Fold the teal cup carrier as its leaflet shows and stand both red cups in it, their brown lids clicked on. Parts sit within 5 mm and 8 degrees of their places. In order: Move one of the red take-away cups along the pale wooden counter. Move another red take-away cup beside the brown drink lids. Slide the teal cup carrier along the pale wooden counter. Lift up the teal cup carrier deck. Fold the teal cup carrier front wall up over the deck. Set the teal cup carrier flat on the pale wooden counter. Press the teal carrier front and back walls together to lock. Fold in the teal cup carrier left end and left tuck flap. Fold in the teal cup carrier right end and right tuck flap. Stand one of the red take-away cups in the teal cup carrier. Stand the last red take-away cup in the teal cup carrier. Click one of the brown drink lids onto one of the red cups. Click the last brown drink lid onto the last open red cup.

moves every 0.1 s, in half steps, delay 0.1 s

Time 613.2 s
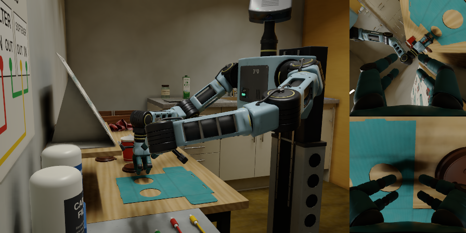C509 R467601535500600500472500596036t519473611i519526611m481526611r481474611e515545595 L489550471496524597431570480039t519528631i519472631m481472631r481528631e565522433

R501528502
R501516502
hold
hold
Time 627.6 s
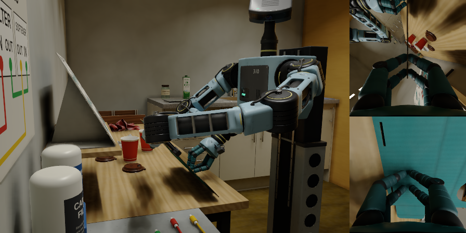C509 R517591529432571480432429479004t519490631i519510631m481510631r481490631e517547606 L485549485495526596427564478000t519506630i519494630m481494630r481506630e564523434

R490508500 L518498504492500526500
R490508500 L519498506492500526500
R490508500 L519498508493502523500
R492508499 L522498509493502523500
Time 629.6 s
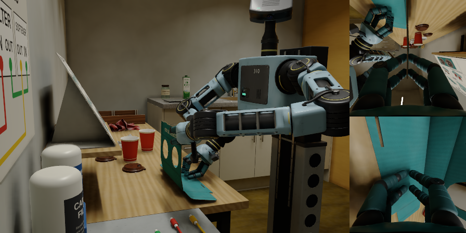C509 R512597527432571480432429480002t519492631i519510631m481510631r481492631e517546606 L504553490471534590404495471000t519506630i519494630m481494630r481506630e593522421

R496514501 L540512513494502525500
R497512502t500493502r500495502 L541510511494502525500
R497512502r500494502 L541510511494500525500
R495512504t500491503 L540512513492500526500
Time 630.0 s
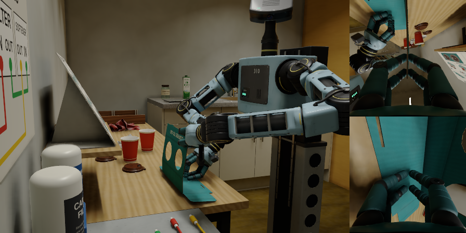C509 R512598527432571479432429480001t519493630i519510631m481510631r481493630e517547606 L510555492467534588406480472000t519506630i519494630m481494630r481506630e599521420

R497514502r500493503 L540514513492500526500t500479489r500467474
Rt500490503r500492503 L541516511494502525500
R495514504 L540516510494502525500
Rt500489504r500491503 L538516511494502525500
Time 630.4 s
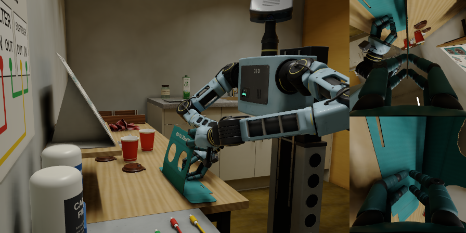C509 R512599527432571480432429480001t519493630i519510631m481510631r481493630e517547606 L517558494462532586410466473000t519506630i519494630m481494630r481506630e606519420

Rr500490504 L540514510492500526500
Rt500488504 L540514510492502526500
Rr500489504 L540514510492502526500
Rt499487504 L540514510495502526500
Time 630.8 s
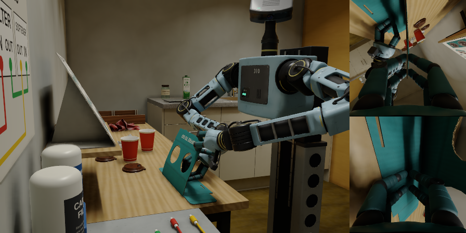C509 R512599527432571479432429480002t519492630i519510631m481510631r481493630e517547606 L523561496457531585416452475000t519505631i519494630m481494630r481506630e611516420

Rr500488504 L539516508495502526500
Rt499486505 L539518508495502526500
Rr500487504 L536518508492502526500
Rt499485505 L522510503491502532500
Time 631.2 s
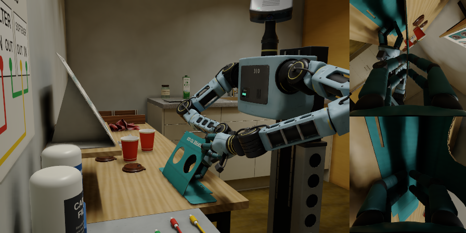C509 R512599527432571479432429480002t519492630i519510631m481510631r481492630e517547606 L528564498453528584424440477000t519505631i519494630m481494630r481506630e614514420

Rr500486504 L506500498491502537500
L491494494490502543500
R498512504t499485504r500486504 L482492493489502546500
R498510504r500485504 L478492491488502547500i500535473r500466473
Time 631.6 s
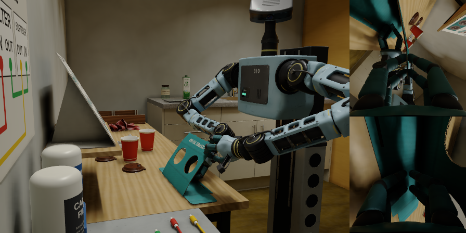C509 R512599527432571479432429480003t519491631i519510631m481510631r481492630e517547607 L530565498448524582436425481000t519505630i519493630m481494630r481506630e616514420

Rt499484504 L476494491488502547500
L473494491489502548500e490524503
R499510506 L473496491488502547500t500482490e491528504
Rr500487504e498498497 L480496493492502536500e492522503
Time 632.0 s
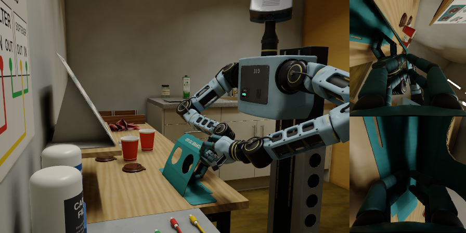C509 R511598527432570479432429480005t519489631i519510631m481510631r481490631e517547606 L526564497444516581456411488000t519504630i519492631m481495630r481507630e615518421

hold
Rt499487504 L496498498498502511500
hold
Rt499488504
